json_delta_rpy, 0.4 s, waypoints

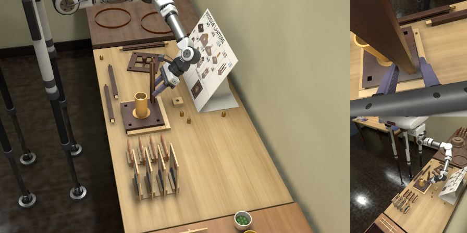R 553 -306 96, -70 -1 -71, 0 100 0, 40. Base. Camera 297 -1649 1275, 18 69 -70, 97 -23 2

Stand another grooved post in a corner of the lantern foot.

{"arm": {"position": {"x": 49.2, "y": 16.6, "z": 19.4}, "rotation": {"roll": -0.1, "pitch": -3.2, "yaw": -5.8}}, "base": {"forward": -0.1, "left": -0.1, "turn_left": 0.0}}
